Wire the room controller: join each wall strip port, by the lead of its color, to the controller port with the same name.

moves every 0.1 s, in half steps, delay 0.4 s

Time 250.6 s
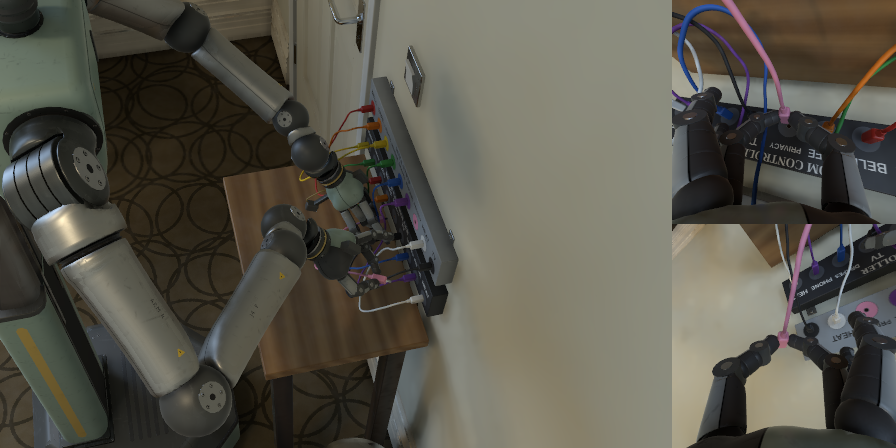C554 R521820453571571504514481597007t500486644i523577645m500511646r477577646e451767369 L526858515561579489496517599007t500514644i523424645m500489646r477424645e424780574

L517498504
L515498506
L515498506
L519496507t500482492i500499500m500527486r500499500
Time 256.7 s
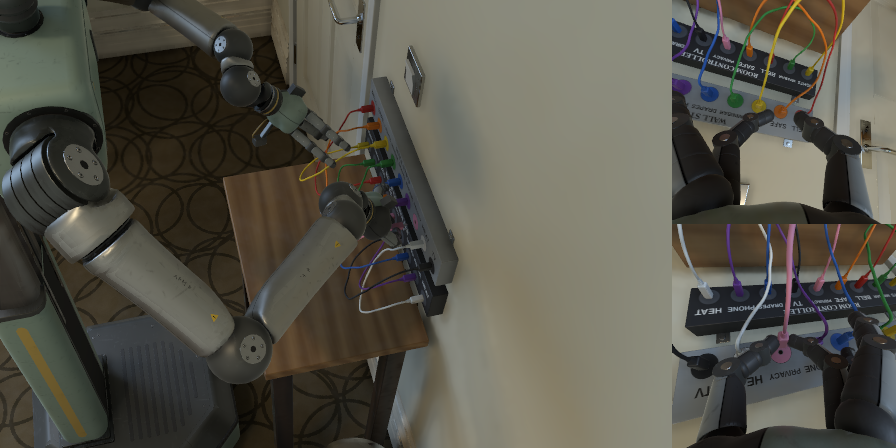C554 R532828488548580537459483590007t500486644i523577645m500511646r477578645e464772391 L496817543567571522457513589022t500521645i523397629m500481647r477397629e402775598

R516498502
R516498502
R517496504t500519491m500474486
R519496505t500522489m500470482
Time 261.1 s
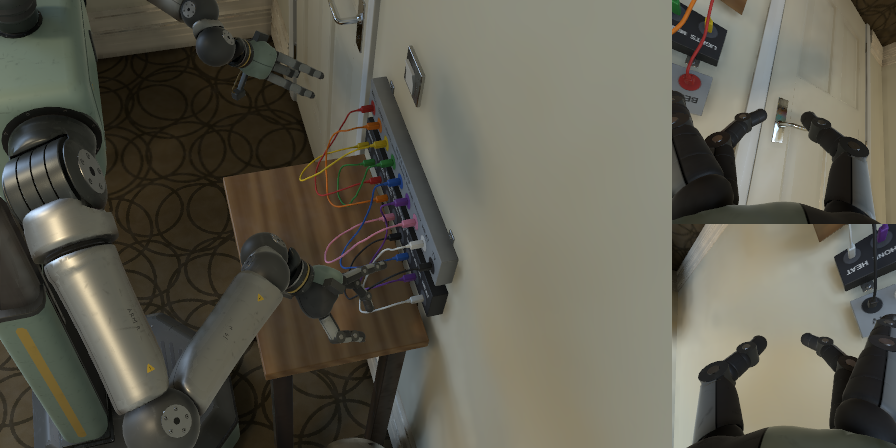C554 R515815427573568487529487595039t500471645i523600631m500528646r477602629e442757355 L475815586555566550427510568039t500529645i523397629m500472647r477397629e375763612

R498498500
hold
hold
hold
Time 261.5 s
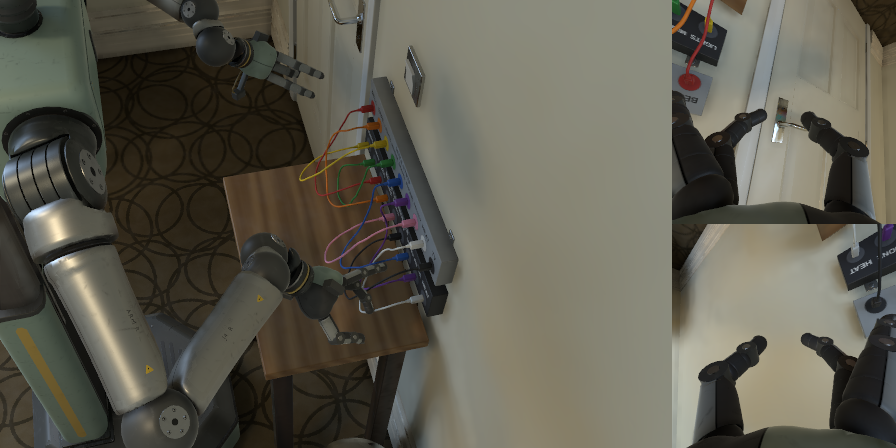C554 R515815426572568486530488595039t500471645i523600631m500528646r477602629e442758356 L475815586555566550427510568039t500529645i523397629m500472647r477397629e375763612

hold
hold
hold
hold
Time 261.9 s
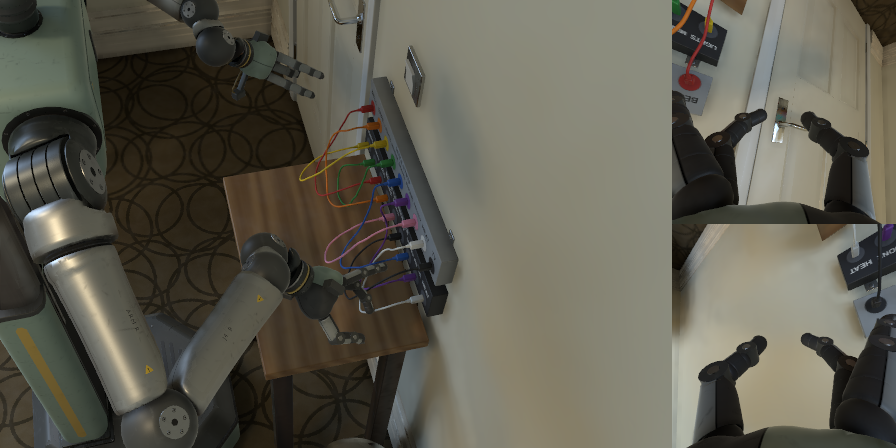C554 R515815426572568486530488595039t500471645i523600631m500528646r477602629e442758356 L475815586555566550427510568039t500529645i523397629m500472647r477397629e375763612

hold
hold
hold
hold
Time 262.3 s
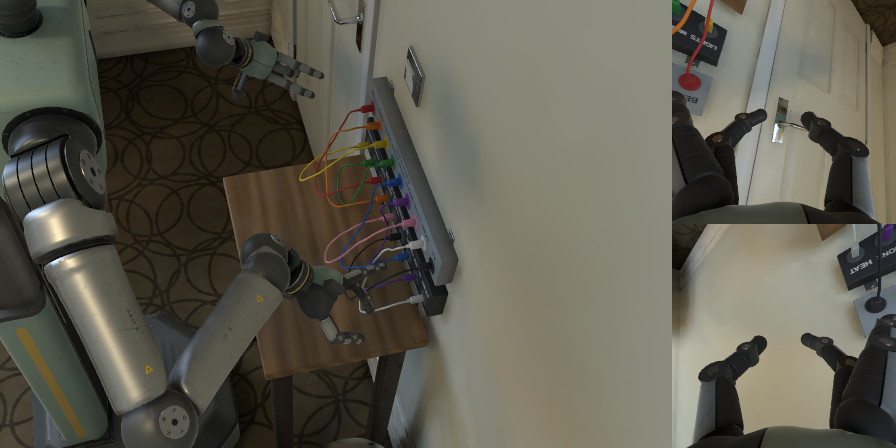C554 R515815426572568486530488595039t500471645i523600631m500528646r477602629e442758356 L475815586555566550427510568039t500529645i523397629m500472647r477397629e375763612

done
